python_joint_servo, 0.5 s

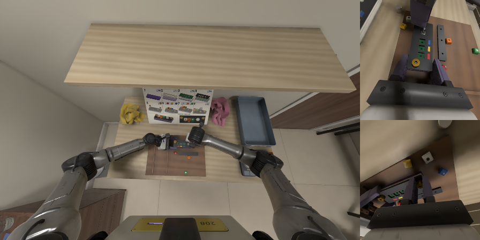R joints 30 26 -72 100 -143 86 84, 367 -85 48, 0 0 -100, -30 -95 0, 15. L joints 30 34 -81 86 -64 29 -92, 360 37 31, -4 -87 -50, -100 4 0, 52. Torso joints 489. Base. Head 0 69. Camera 216 0 832, 36 0 -93, 0 -100 0
right.servo_j([0.520, 0.460, -1.251, 1.747, -2.502, 1.502, 1.467])
right.gripper.move(0.015)
left.servo_j([0.526, 0.595, -1.410, 1.495, -1.119, 0.500, -1.599])
left.gripper.move(0.052)
torso.move(0.489)
base.move(0.000, 0.000, 0.000)
head.move(-0.001, 1.200)

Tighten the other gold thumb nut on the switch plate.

right.servo_j([0.430, 0.425, -1.129, 1.747, -2.571, 1.558, 1.856])
right.gripper.move(0.000)
left.servo_j([0.524, 0.595, -1.409, 1.496, -1.118, 0.497, -1.599])
left.gripper.move(0.044)
head.move(-0.003, 1.200)
